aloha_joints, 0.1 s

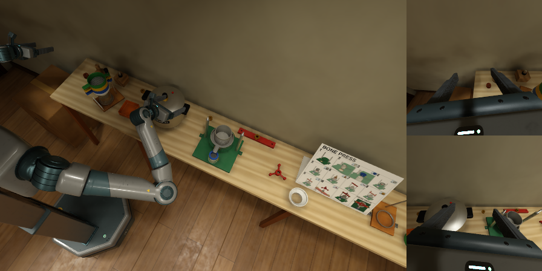R joints 33 59 -21 130 33 -86 -129, 644 -421 348, 81 -14 -57, -17 -99 0, 115. L joints 99 74 -104 130 33 -66 -99, 644 424 347, 81 14 -57, 18 -98 0, 100. Torso joints 784. Base. Camera 33 -826 1411, 43 16 -89, 43 -90 5
[1.720, 1.298, -1.819, 2.268, 0.579, -1.160, -1.732, 0.78, 0.580, 1.031, -0.365, 2.272, 0.570, -1.498, -2.251, 0.90, 0.784, 0.000, 0.000, 0.000]

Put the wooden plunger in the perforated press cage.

[1.636, 1.218, -1.837, 2.209, 0.471, -1.114, -1.663, 0.70, 0.581, 1.030, -0.367, 2.269, 0.570, -1.497, -2.252, 0.90, 0.784, 0.000, 0.000, 0.000]
